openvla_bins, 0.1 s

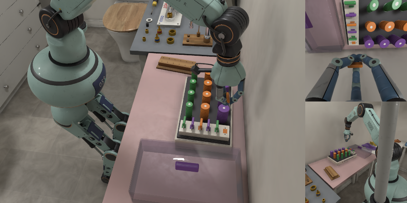R 227 -4 809, 17 71 69, 69 -58 43, 0, tips 0 -6 147, 5 4 148, -6 4 147. Base. Camera 814, -7 -67 -74

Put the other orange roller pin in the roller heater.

124 112 135 128 127 130 5 128 128 128 128 128 128 128 128 128 128 128 128
